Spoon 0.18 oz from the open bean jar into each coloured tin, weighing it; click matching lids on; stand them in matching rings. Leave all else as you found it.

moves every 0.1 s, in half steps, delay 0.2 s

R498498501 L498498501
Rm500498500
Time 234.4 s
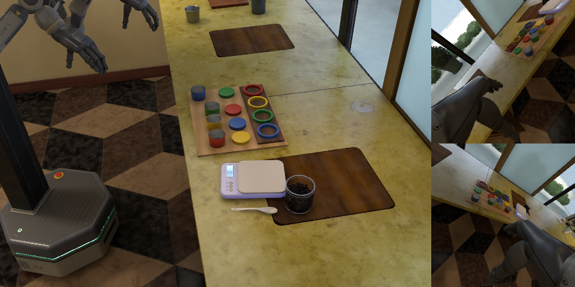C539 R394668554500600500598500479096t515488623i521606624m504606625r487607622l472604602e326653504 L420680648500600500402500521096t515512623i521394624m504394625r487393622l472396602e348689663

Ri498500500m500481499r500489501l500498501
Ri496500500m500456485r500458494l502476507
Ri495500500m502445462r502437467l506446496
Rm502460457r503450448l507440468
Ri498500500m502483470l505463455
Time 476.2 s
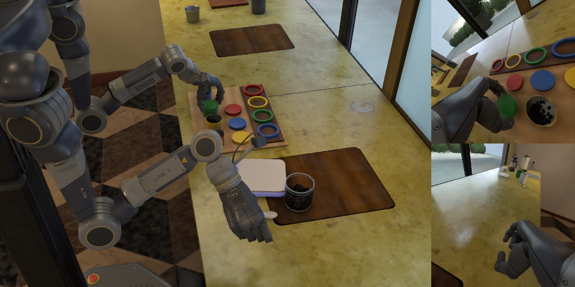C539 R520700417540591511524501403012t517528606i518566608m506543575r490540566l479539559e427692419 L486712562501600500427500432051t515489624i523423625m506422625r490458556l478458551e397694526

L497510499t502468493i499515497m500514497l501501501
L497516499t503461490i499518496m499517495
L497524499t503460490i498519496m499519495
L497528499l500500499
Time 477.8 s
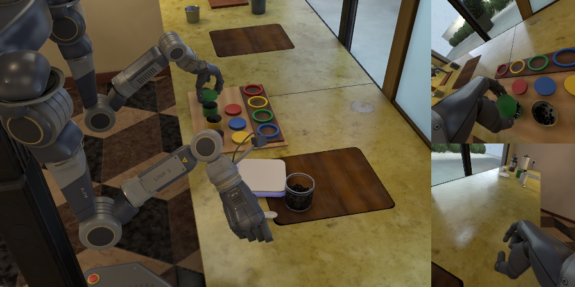C539 R520700417540591511524501403012t517528606i518566608m506543575r490540566l479539559e427692419 L486699562500600499426500432049t514488624i524424625m506422625r490457556l478459551e405694528

hold
L497498499
hold
L497500499
L497508499
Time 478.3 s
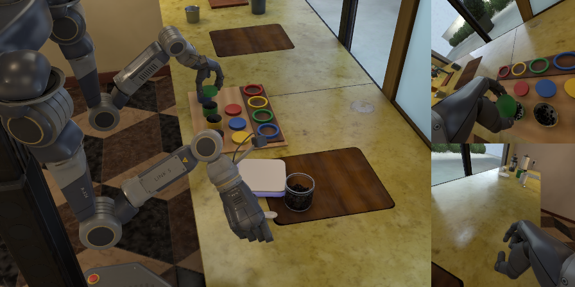C539 R520700417540591511524501403012t517528606i518566608m506543575r490540566l479539559e427692419 L486698562500600499426500432049t514488624i524424625m506422625r490457556l478459551e406693528

L497518499
L497530499
L497538499
L497540499
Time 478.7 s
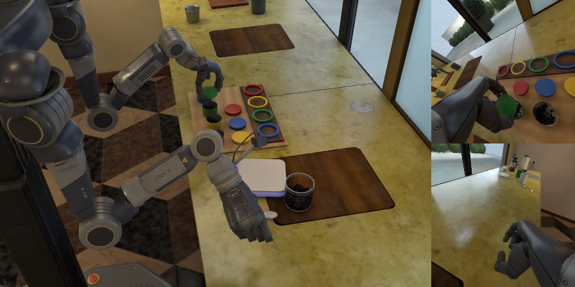C539 R520700417540591511524501403012t517528606i518566608m506543575r490540566l479539559e427692419 L486701562500600499427500432049t514488624i524424625m506422625r490457556l478459551e403694528

L500536500
L500528500
L497520499
L497518499
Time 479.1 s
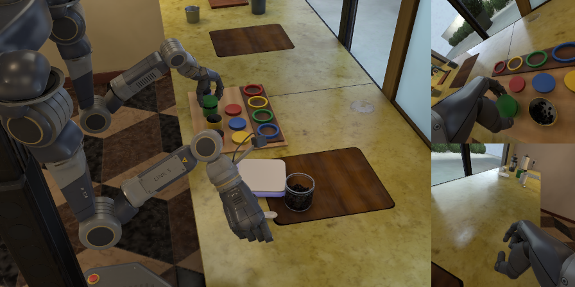C539 R520700417540591511524501403012t517528606i518566608m506543575r490540566l479539559e427692419 L486710562500600499427500432049t514488624i524424625m506422625r490457556l478459551e399694527

L497518499
L497518499
L497524499
L497532499
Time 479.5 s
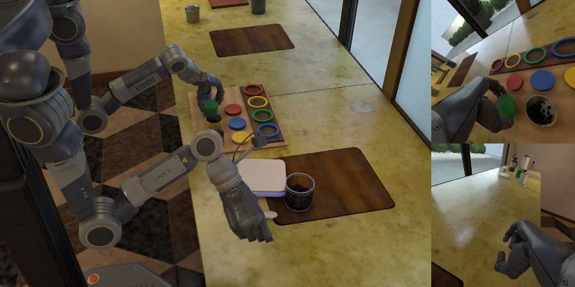C539 R520700417540591511524501403012t517528606i518566608m506543575r490540566l479539559e427692419 L486712562501600500426501432049t514488624i524425625m506423625r490457556l478459551e397694526

L497538499
L497540499
L497540499
L496536500
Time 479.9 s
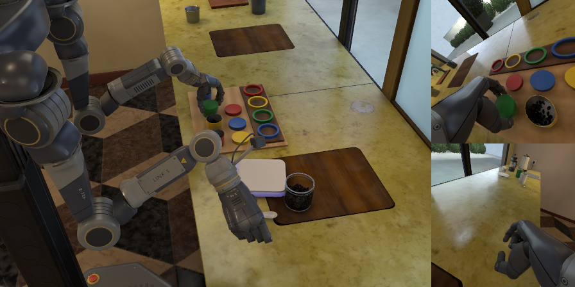C539 R520700416540591511524501403012t517528606i518566608m506543575r490540566l479539559e427692419 L486713562503600500427502432049t513489624i524425625m505423624r490457556l478459551e396694526

L496526500
L496496500t505461488i498518496m500519495
L496480500
L498460501
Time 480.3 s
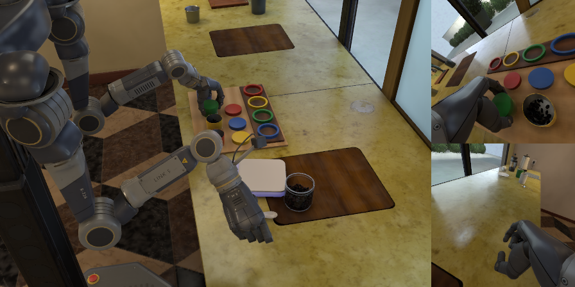C539 R520700416540591511524501403012t517528606i518566608m506543575r490540566l479539559e427693419 L486716562501600500427501432044t514484624i524427625m505425624r490457556l478459551e396694526

L497446499
L497440499
L497438499
L497452499
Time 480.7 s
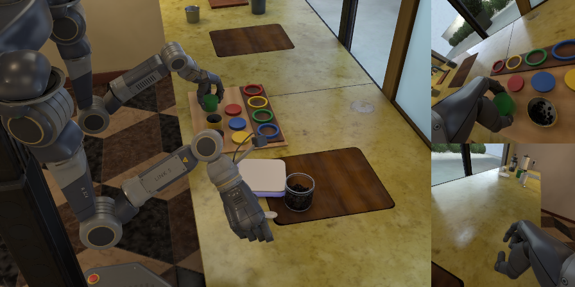C539 R520700417540591511524501403012t517528606i518566608m506543575r490540566l479539559e427692419 L486705562501600499426500432043t515483624i524426625m505424625r490457556l478459551e401694527

L498470501
L498486501
hold
hold
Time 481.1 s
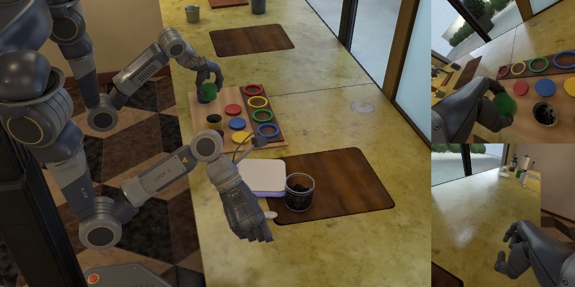C539 R520700417540591511524501403012t517528606i518566608m506543575r490540566l479539559e427692419 L486698562500600499426500432043t515483624i524426625m505424625r490457556l478459551e406693528

hold
hold
hold
L497506499t503465490i498518495m500519494
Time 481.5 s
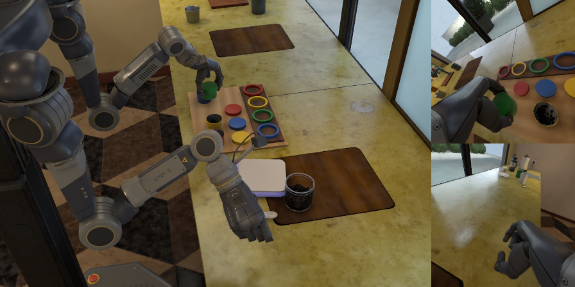C539 R520700417540591511524501403012t517528606i518566608m506543575r490540566l479539559e427692419 L486698562500600499426500432043t515483624i524426625m505424625r490457556l478459551e406693528

L497516499t502469492i498516496m500517495
L497530499t502473494i498514497m500516496
L499542498t502477496i498512498m500513497r500500499
L499546498t501483498i498509499m501510498
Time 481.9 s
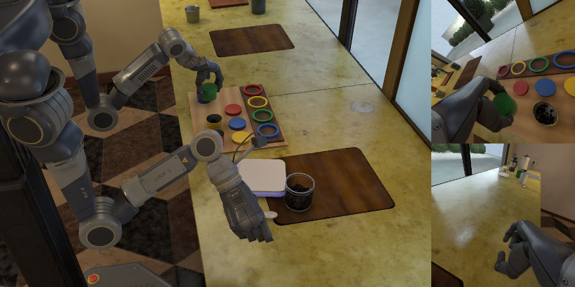C539 R520700417540591511524501403012t517528606i518566608m506543575r490540566l479539559e427692419 L486701562500600499427500432044t515484624i525426625m505424625r490457556l478459551e403694528

L498544501t501484498i499508499
L498538501t501482497i499509498
L497528499t501480496m500511497
L497520499t502478496i498510498
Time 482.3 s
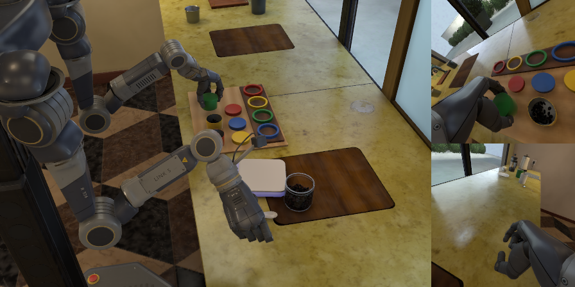C539 R520700417540591511524501403012t517528606i518566608m506543575r490540566l479539559e427692419 L486711562500600499426500432045t515485624i524426626m506424625r490457556l478459550e398694526

L497516499t502479496
L498510501
L500506500
Lt501480497
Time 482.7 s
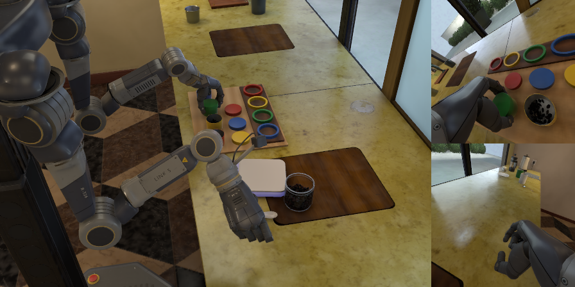C539 R520700417540591511524501403012t517528606i518566608m506543575r490540566l479539559e427692419 L486715562500600499426500432044t516485624i524426625m506424625r490457555l478459550e396694526

L497502499
hold
hold
hold
